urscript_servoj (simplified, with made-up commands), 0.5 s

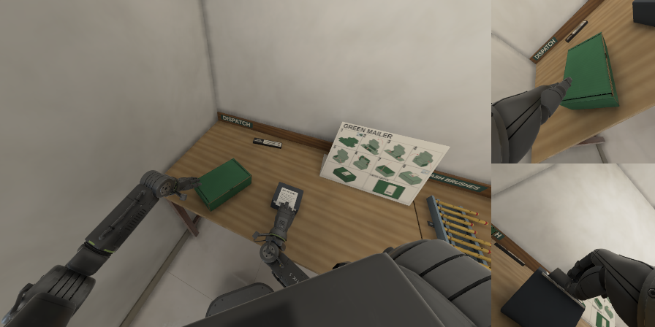R joints -21 9 -21 93 -104 -68 114, 391 -268 90, 64 -56 -53, 40 -35 85, 0, tips 13 35 104, 20 44 105, 5 44 105, -8 33 49, -18 33 44. L joints 35 29 -49 92 39 -67 11, 530 112 125, -12 8 -99, -84 53 14, 25, tips 47 -87 62, 23 -121 81, 4 -129 86, -15 -122 81, -34 -103 72. Torso joints 863. Base. Head -16 49. Camera 128 -22 731, 63 -18 -75, -28 -96 0
right: servoj([-0.3641, 0.1575, -0.3727, 1.6192, -1.8126, -1.1804, 1.9886])
right: rq_move(255)
right: set_thumb([0.013, 0.035, 0.104])
right: set_index([0.020, 0.044, 0.105])
right: set_middle([0.005, 0.044, 0.105])
right: set_ring([-0.008, 0.033, 0.049])
right: set_little([-0.018, 0.033, 0.044])
left: servoj([0.6101, 0.5129, -0.8508, 1.6003, 0.6792, -1.1699, 0.1923])
left: rq_move(175)
left: set_thumb([0.047, -0.087, 0.062])
left: set_index([0.023, -0.121, 0.081])
left: set_middle([0.004, -0.129, 0.086])
left: set_ring([-0.015, -0.122, 0.081])
left: set_little([-0.034, -0.103, 0.072])
set_torso([0.863])
set_base([0.000, 0.000, 0.0000])
set_head([-0.2812, 0.8490])

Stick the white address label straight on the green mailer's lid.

right: servoj([-0.3914, 0.2050, -0.3494, 1.8514, -1.6936, -1.1339, 1.7872])
right: set_thumb([0.015, 0.045, 0.100])
right: set_index([0.018, 0.036, 0.102])
right: set_middle([0.005, 0.036, 0.101])
right: set_ring([-0.009, 0.034, 0.048])
right: set_little([-0.018, 0.034, 0.044])
left: rq_move(176)
left: set_thumb([0.048, -0.087, 0.063])
left: set_index([0.023, -0.121, 0.082])
left: set_middle([0.004, -0.128, 0.086])
left: set_ring([-0.015, -0.123, 0.081])
left: set_little([-0.034, -0.103, 0.071])
set_base([0.000, 0.000, 0.0001])
set_head([-0.2837, 0.8490])
